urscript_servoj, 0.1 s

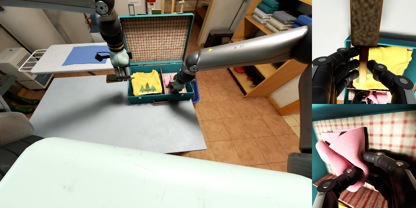R joints 107 18 -125 102 -47 -17 -23, 616 -50 37, 47 12 -88, -85 -21 -48, 7, tips 0 -10 144, 23 7 145, 0 14 148, -23 6 145. L joints 131 37 -124 110 -73 27 -8, 505 223 191, -1 1 -100, 96 26 0, 11, tips 0 14 144, 23 -16 146, 0 -15 146, -23 -14 147. Torso joints 703. Base. Head 8 58. Camera 124 10 574, 52 7 -85, 14 -99 0
servoj([1.8668, 0.3177, -2.1802, 1.7853, -0.8162, -0.2964, -0.4008]) # right
rq_move(241) # right
set_thumb([0.000, -0.010, 0.144]) # right
set_index([0.023, 0.007, 0.145]) # right
set_middle([0.000, 0.014, 0.148]) # right
set_ring([-0.023, 0.006, 0.145]) # right
servoj([2.2865, 0.6510, -2.1686, 1.9138, -1.2740, 0.4768, -0.1421]) # left
rq_move(232) # left
set_thumb([0.000, 0.014, 0.144]) # left
set_index([0.023, -0.016, 0.146]) # left
set_middle([0.000, -0.015, 0.146]) # left
set_ring([-0.023, -0.014, 0.147]) # left
set_torso([0.703])
set_base([0.000, 0.000, 0.0000])
set_head([0.1400, 1.0135])

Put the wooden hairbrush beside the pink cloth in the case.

servoj([1.8696, 0.3084, -2.1756, 1.7682, -0.8359, -0.2590, -0.4016]) # right
rq_move(255) # right
set_thumb([0.000, -0.004, 0.142]) # right
set_index([0.023, 0.006, 0.145]) # right
set_middle([0.000, 0.006, 0.145]) # right
set_ring([-0.023, 0.005, 0.144]) # right
rq_move(255) # left
set_thumb([0.000, 0.003, 0.140]) # left
set_index([0.023, -0.010, 0.144]) # left
set_middle([0.000, -0.007, 0.143]) # left
set_ring([-0.023, -0.007, 0.144]) # left
set_base([0.000, 0.000, -0.0004])
